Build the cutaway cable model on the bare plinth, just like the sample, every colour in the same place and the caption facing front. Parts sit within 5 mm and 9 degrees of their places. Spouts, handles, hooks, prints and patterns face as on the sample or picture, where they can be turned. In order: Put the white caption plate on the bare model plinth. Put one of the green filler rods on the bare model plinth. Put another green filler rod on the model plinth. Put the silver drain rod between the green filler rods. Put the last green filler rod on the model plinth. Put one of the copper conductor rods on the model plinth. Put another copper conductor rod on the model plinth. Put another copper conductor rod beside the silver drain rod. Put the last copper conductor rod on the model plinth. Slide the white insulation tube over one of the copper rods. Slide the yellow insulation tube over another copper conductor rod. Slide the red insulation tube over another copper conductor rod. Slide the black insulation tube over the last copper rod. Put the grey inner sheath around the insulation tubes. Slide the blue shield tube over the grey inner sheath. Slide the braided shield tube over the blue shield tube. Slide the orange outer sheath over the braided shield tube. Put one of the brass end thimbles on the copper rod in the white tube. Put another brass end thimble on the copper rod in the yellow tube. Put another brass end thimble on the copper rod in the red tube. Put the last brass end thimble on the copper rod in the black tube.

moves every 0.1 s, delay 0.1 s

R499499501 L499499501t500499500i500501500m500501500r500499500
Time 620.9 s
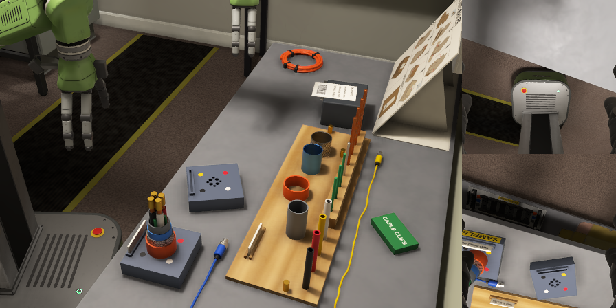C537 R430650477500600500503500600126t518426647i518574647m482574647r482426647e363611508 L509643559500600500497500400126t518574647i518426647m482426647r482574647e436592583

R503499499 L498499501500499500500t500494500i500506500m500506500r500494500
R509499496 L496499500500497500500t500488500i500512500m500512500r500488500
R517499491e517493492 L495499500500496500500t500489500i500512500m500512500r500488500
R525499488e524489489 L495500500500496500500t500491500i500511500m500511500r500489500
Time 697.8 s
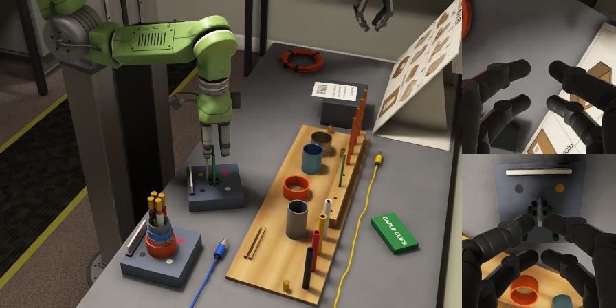C537 R493673485500600500487500599008t518489647i518513647m482510646r482491646e420618511 L603664628500600499600500503015t518516647i518485647m482485647r482515647e533619601

Ri500503500m500506501r500494501
hold
hold
Rr500499500
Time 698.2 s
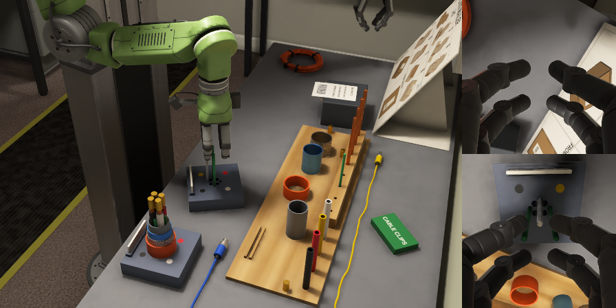C537 R493673485500600500487500599017t518484646i518517646m482516646r482485647e420618511 L603664628500600499600500503015t518516647i518485647m482485647r482515647e533619601

R498497499
R498493499
R500487500
R502481500
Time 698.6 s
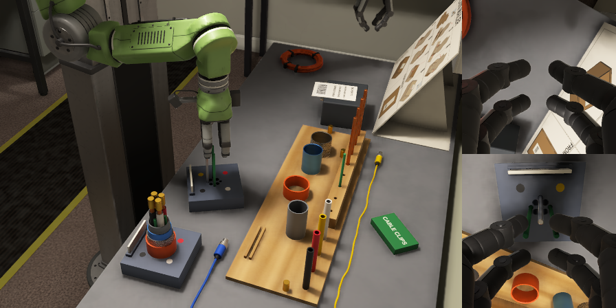C537 R493671484500600500488500599018t518483646i518517647m482516647r482484647e420617511 L603664628500600499600500503015t518516647i518485647m482485647r482515647e533619601

R510479499
R520483498
R532489498500501500500
R541494497
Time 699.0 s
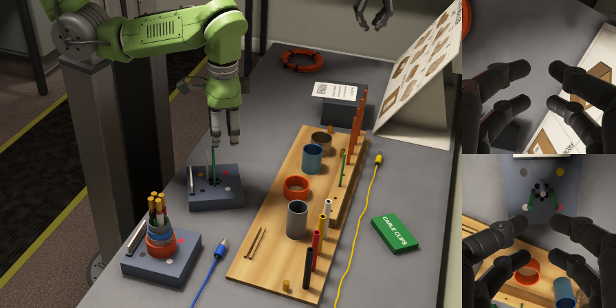C537 R499663484500600500488500599018t518483646i518517647m482516647r482484647e425616508 L603664628500600499600500503015t518516647i518485647m482485647r482515647e533619601

R548496497
R551496497
R552495497
R552495497500501499500
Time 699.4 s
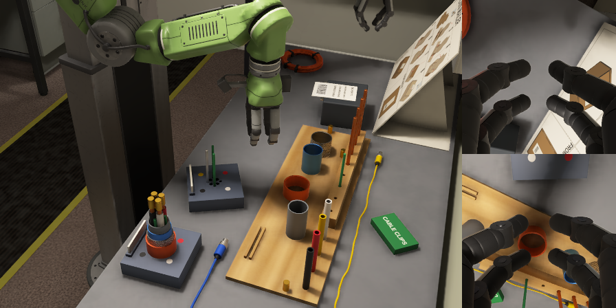C537 R520662483499600500488500599018t518483646i518517647m482516647r482484647e444616502 L603664628500600499600500503015t518516647i518485647m482485647r482515647e533619601

R552496497
R552496497
R552496497e550491491
R551496497500501499500e549490492 Le501502500
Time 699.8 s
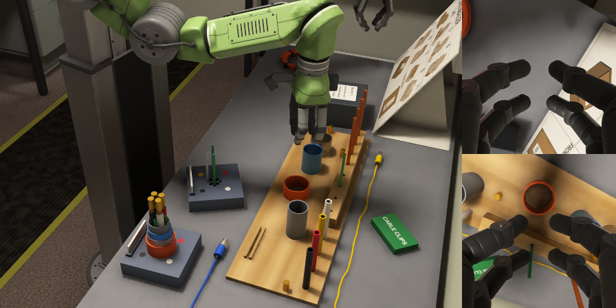C537 R539660482499600500489500599018t518483646i518517647m482516647r482484647e466612498 L603664628500600499600500503015t518516647i518485647m482485647r482515647e533619601

R547497497
R541498497
R530504498
R518510498
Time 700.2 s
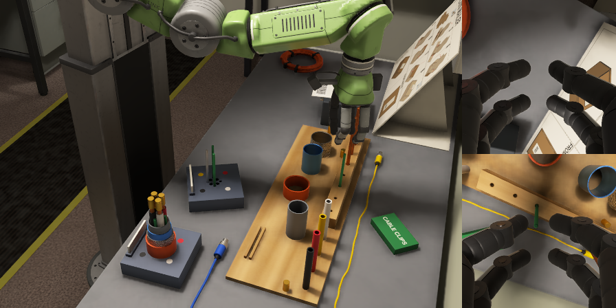C537 R562659481499600500490500600018t518483646i518517647m482516647r482484647e485606495 L603664628500600499600500503015t518516647i518485647m482485647r482515647e533619601

R508512498
R502510499
R499505500
hold
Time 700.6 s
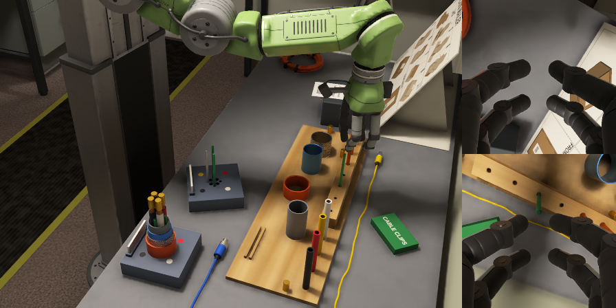C537 R566664480499600500490500600018t518483646i518517647m482516647r482484647e490605494 L603664628500600499600500503015t518516647i518485647m482485647r482515647e532619601

hold
R499504500
R499509500
R498513500
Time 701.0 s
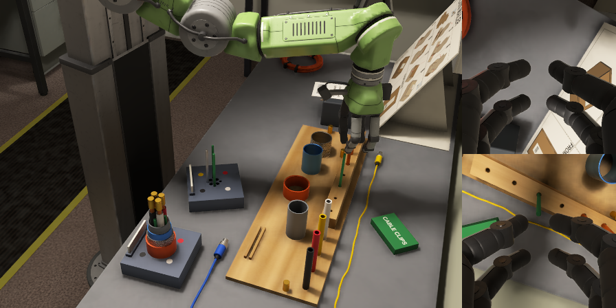C537 R566665481500600500490500600018t518483646i518517647m482516647r482484647e489606494 L603664628500600499600500503015t518516647i518485647m482485647r482515647e533619601

R498514499500501499500
R498512499
R498509500
R498504500500500500500
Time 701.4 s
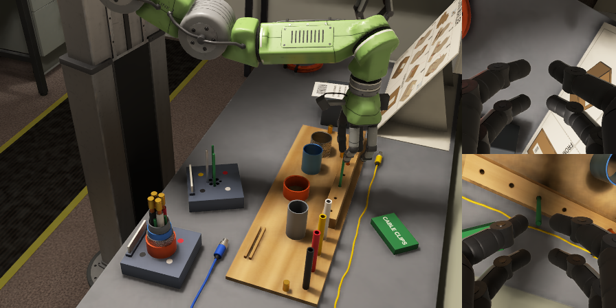C537 R566670480500600500491500600018t518483646i518517647m482516647r482484647e489607494 L603664628500600499600500503015t518516647i518485647m482485647r482515647e533619601

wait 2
Rt500502501i500497500m500497500r500503500
Rt500504501i500495500m500495500r500505500
Rt500504500i500495500m500495500
Rt500506500i500495500m500495500r500505500
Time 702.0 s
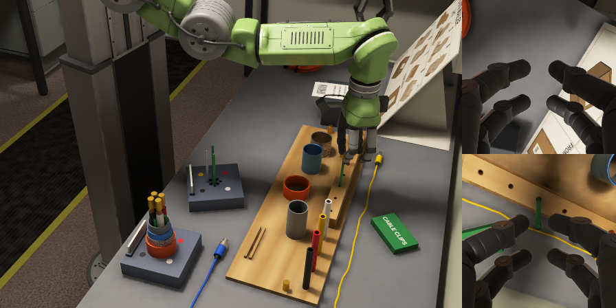C537 R565672480500600500491500600014t518485647i518515647m482514647r482486647e489608494 L603664628500600499600500503015t518516647i518485647m482485647r482515647e533619601

Rt500506500i500495500m500495500r500505500
Rt500505500i500495500m500495500r500505500
Rt500506500i500495500m500494500r500505500
Rt500502499i500497499m500498499r500502499
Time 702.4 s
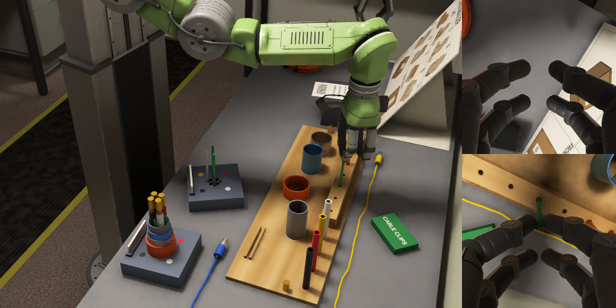C537 R565672480500600500491500600003t518491647i518510647m482509647r482491647e489608494 L603664628500600499600500503015t518516647i518485647m482485647r482515647e533619601

R499499500t500503498i500495497m500497498r500503498
R499496500i500494497
R499492500
R498485500i500496499
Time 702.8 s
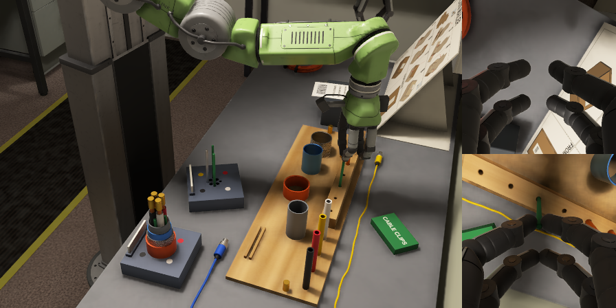C537 R566671481500600500491500600002t518492647i518509647m482507646r482493646e489607494 L603664628500600499600500503015t518516647i518485647m482485647r482515647e533619601

R498478499
R495473500
R490473500
R480481501
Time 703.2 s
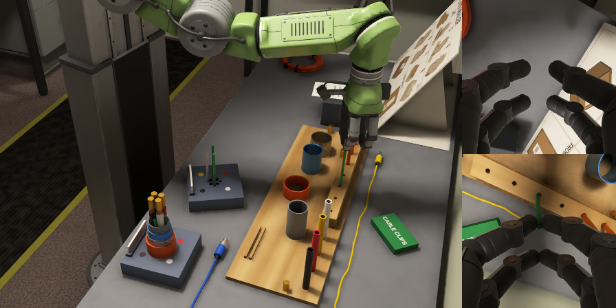C537 R565664480500600500491500600002t518492647i518510647m482507646r482493646e488606495 L603664628500600499600500503015t518516647i518485647m482485647r482515647e533619601

R470490502
R459496503
R452499503500499500500
R448500504
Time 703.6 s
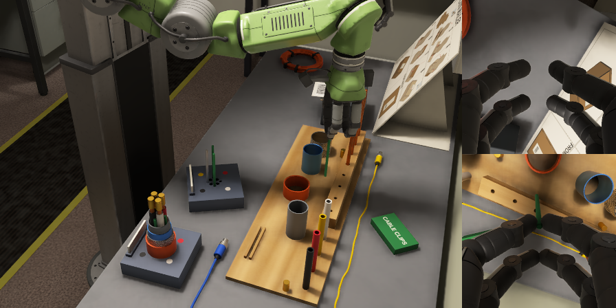C537 R554657481501600499491501600002t518492647i518510647m482507646r482493646e478608496 L603664628500600499600500503015t518516647i518485647m482485647r482515647e533619601

R446500504
R445500504
R446501504501499502500e454507509
R447501504e456506509
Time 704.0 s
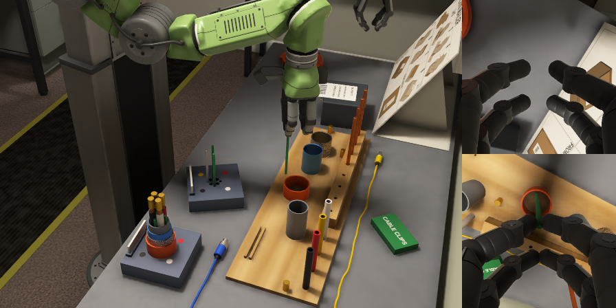C537 R532657483502600499490501600002t518492647i518510647m482507646r482493646e458613500 L603664628500600499600500503015t518516647i518485647m482485647r482515647e533619601

R450501504
R456501504
R463502503
R472504502
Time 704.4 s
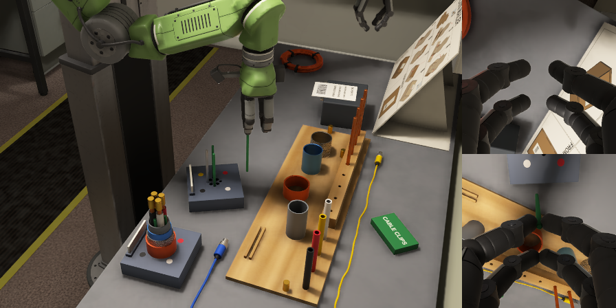C537 R514657485501600500489500599002t518492647i518510647m482507646r482493646e439614504 L603664628500600499600500503015t518516647i518485647m482485647r482515647e533619601

R480507501500499500500
R487508501
R491506500
R495504500500500501500
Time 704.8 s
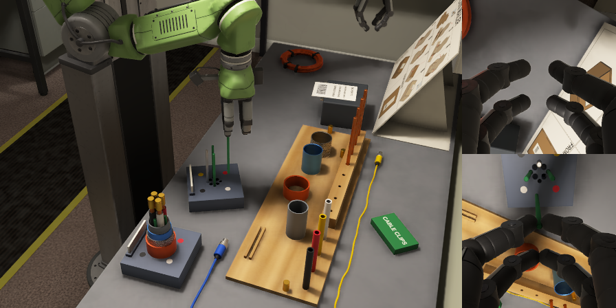C537 R503660486501600500489500599002t518492647i518510647m482507646r482493646e430615506 L603664628500600499600500503015t518516647i518485647m482485647r482515647e533619601

Ri500495498
hold
hold
R496502500
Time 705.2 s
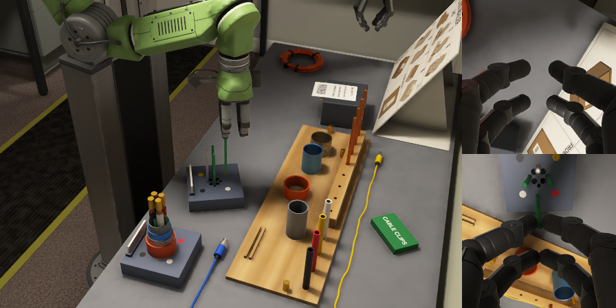C537 R502661486500600500489500599002t518492647i518510647m482507646r482493646e430615506 L603664628500600499600500503015t518516647i518485647m482485647r482515647e533619601

R493505500
R491506501
R492506501
R494505501
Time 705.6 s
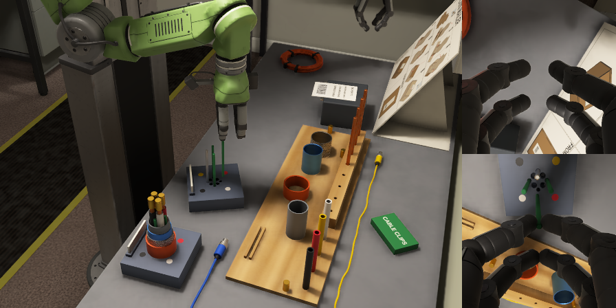C537 R500662486500600500489500599002t518492647i518509647m482507646r482493646e428616507 L603664628500600499600500503015t518516647i518485647m482485647r482515647e533619601

R496506500
R498506500
R499505499
R499505500
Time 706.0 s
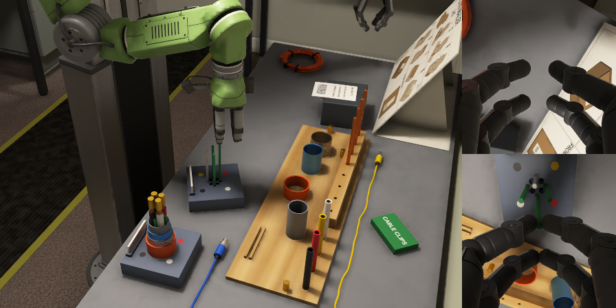C537 R499665486500600500489500599002t518492647i518509647m482507646r482493646e426616507 L603664628500600499600500503015t518516647i518485647m482485647r482515647e533619601

R498504500
hold
R499500499
hold
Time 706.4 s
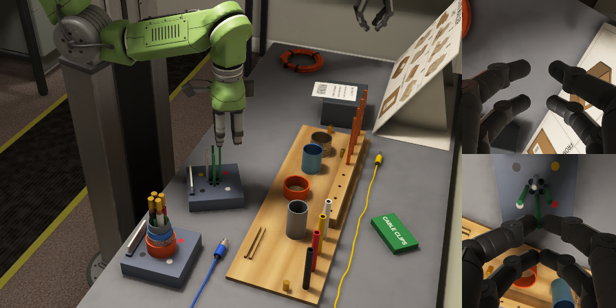C537 R499667487500600500488500599002t518492647i518509647m482507646r482493646e426617507 L603664628500600499600500503015t518516647i518485647m482485647r482515647e533619601

hold
R499502499
R499504498
R498506497
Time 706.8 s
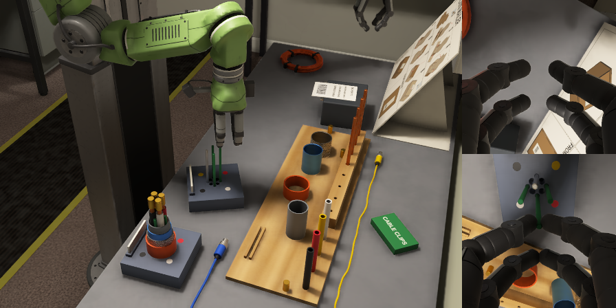C537 R499667486500600500488500599002t518492647i518509647m482507646r482493646e426617507 L603664628500600499600500503015t518516647i518485647m482485647r482515647e533619601

R498507498
R498508499
R499508499500500499500
R499507499
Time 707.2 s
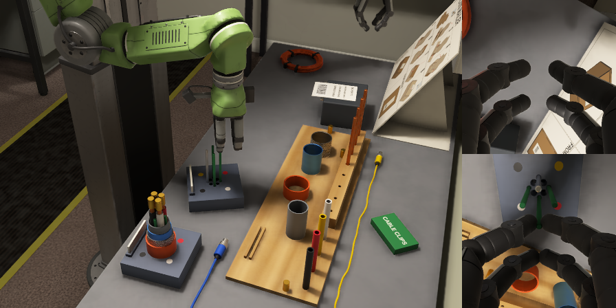C537 R499669486500600500489500599002t518492647i518509647m482507646r482493646e426618508 L603664628500600499600500503015t518516647i518485647m482485647r482515647e533619601

R499505500
R498503500
hold
hold
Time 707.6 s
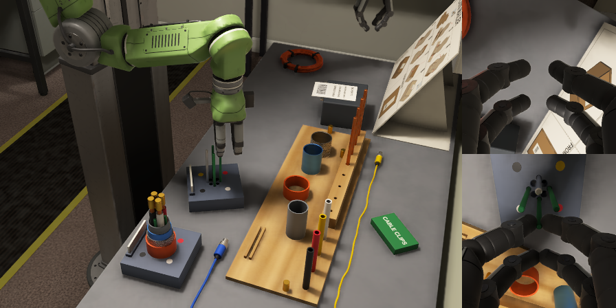C537 R499672486500600500488500599002t518492647i518509647m482507646r482493646e426619508 L603664628500600499600500503015t518516647i518485647m482485647r482515647e533619601

Rt500502499i500496498
Rt500501500i500499500m500499500r500501500
Rt500499500i500501500m500501500r500499500
Rt500499500i500502500m500502500r500498500
Rt500498500i500502500m500502500r500498500
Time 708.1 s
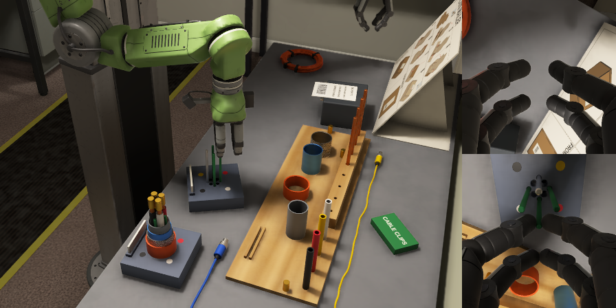C537 R499672485500600500489500599004t518490647i518511647m482508646r482492646e426619508 L603664628500600499600500503015t518516647i518485647m482485647r482515647e533619601

Rt500497500i500503500m500503500r500497500
Rt500494500i500505500m500506500r500494500
Rt500493499i500506499m500508500r500492500
Rt500495500i500505500
Ri500503500m500505501r500495501
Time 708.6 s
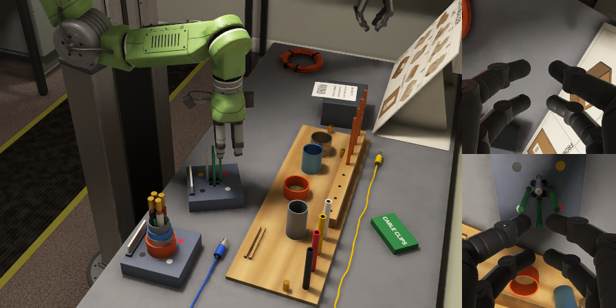C537 R499672485500600500489500599014t518485647i518515647m482513646r482487646e426619508 L603664628500600499600500503015t518516647i518485647m482485647r482515647e533619601

Rt500499500
hold
R499498500m500501500
R499495500
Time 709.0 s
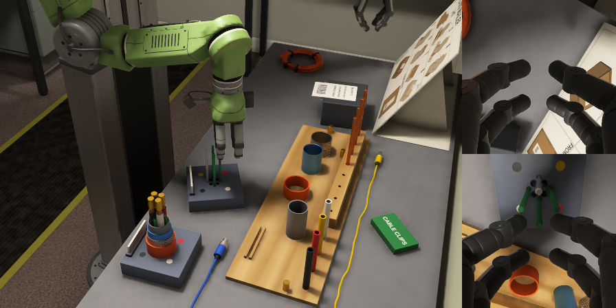C537 R499672485500600500489500599019t518482647i518518647m482517647r482483647e426619508 L603664628500600499600500503015t518516647i518485647m482485647r482515647e533619601

R499491500
R501484501
R505479503
R513481507
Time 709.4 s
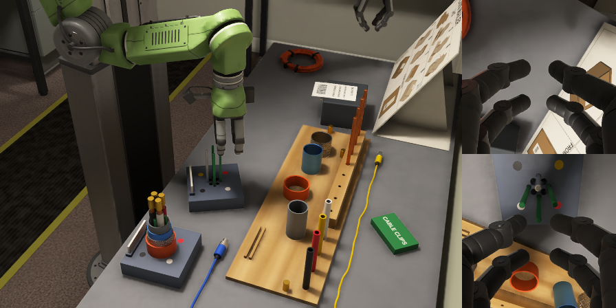C537 R500669486501600500489500599019t518482646i518518647m482518647r482482647e426618507 L603664628500600499600500503015t518516647i518485647m482485647r482515647e533619601

R523485512
R534489518500499500500
R541491521
R545491523501499500500
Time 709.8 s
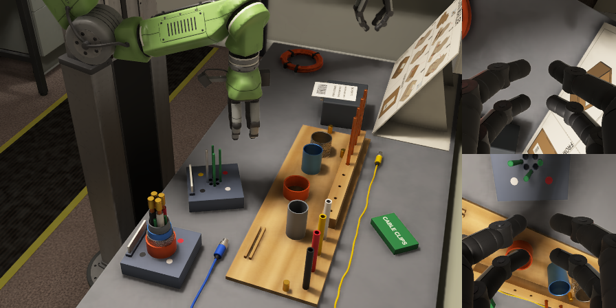C537 R509662491500600500488501599019t518482646i518518647m482518647r482482647e435616504 L603664628500600499600500503015t518516647i518485647m482485647r482515647e533619601

R546491524501499500500e546497498 Le500499500
R546491524501498499500
R546491524
R545490524500499499500
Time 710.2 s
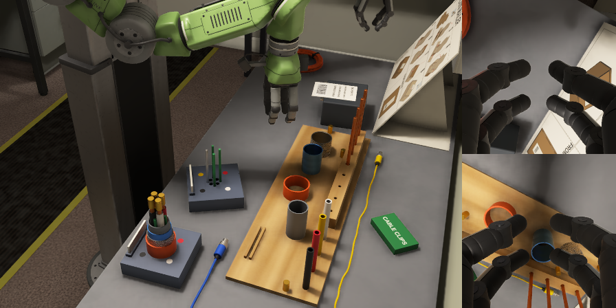C537 R527659499499600500487500599019t518482646i518518647m482518647r482482647e454614503 L603664628500600499600500503015t518516647i518485647m482485647r482515647e533619601

R545490524500499499500
R546490524500498499500
R546491524
R546491524501499499500
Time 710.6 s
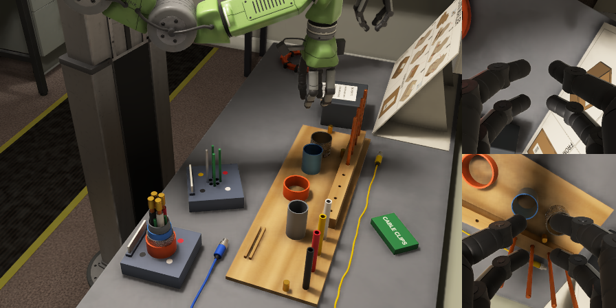C537 R547655510499600500485500599019t518482646i518518647m482518647r482482647e474608506 L603664628500600499600500503015t518516647i518485647m482485647r482515647e533619601

R545491523501499499500
R545491523
R543491522500499498500
R537493519500498498500
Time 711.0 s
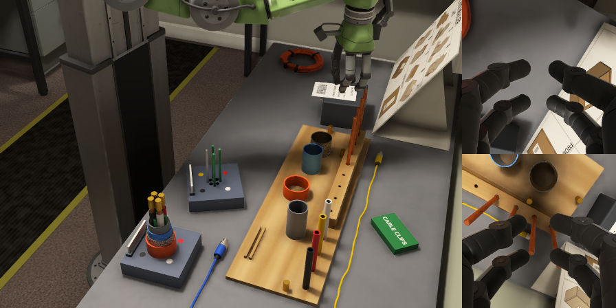C537 R569651521499600500483500599019t518482646i518518647m482518647r482482647e493599511 L603664628500600499600500503015t518516647i518485647m482485647r482515647e532619601

R530497515
R520505510
R512511505
R505511501
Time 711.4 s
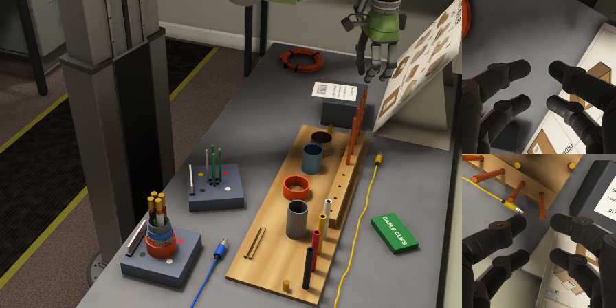C537 R583650529499600500481500598019t518482646i518518647m482518647r482482647e506589515 L603664628500600499600500503015t518516647i518485647m482485647r482515647e532619601

R501507500
hold
hold
hold
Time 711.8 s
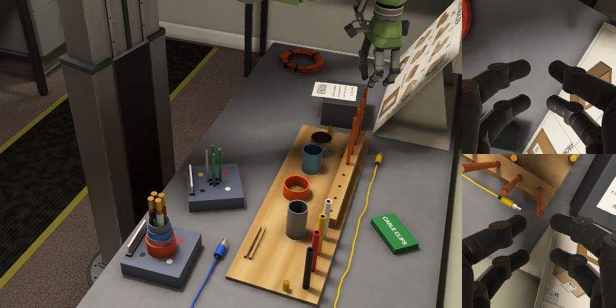C537 R585654529500600500481500598019t518482646i518518647m482518647r482482647e508588516 L603664628500600499600500503015t518516647i518485647m482485647r482515647e532619601

R498500499
hold
R498504500
R498509501500499500500
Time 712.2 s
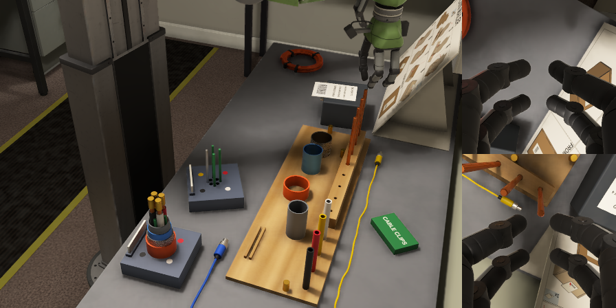C537 R585654529500600500481500598019t518482646i518518647m482518647r482482647e508589516 L603664628500600499600500503015t518516647i518485647m482485647r482515647e532619601

R498513501
R498514501
R498511500
R498508500
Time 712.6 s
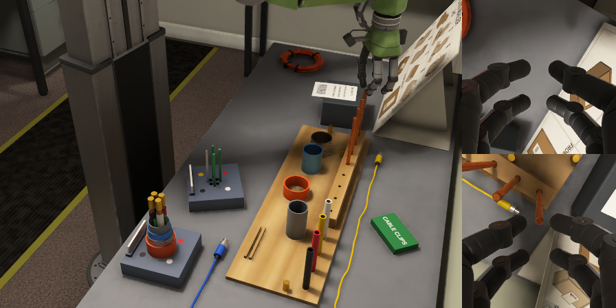C537 R585660530500600500480500598019t518482646i518518647m482518647r482482647e508589516 L603664628500600499600500503015t518516647i518485647m482485647r482515647e532619601

hold
hold
hold
hold
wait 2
